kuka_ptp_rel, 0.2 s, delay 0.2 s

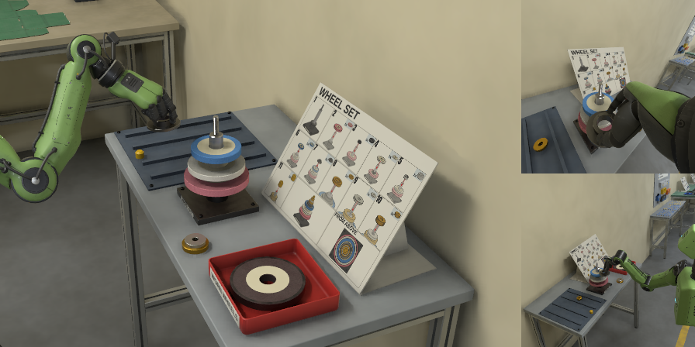R joints 36 33 114 -113 73, 561 -395 210, 45 4 -89, 25 -97 8, 26, tips 15 17 124, 15 73 125, 6 44 63, -10 43 56. Torso joints 628. Base. Camera -304 -1609 930, 60 62 -50, 73 -69 2

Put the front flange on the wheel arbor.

PTP_REL {A1 6.28, A2 0.51, A3 -12.85, A4 5.07, A5 -2.37}
GRIP(11.6)
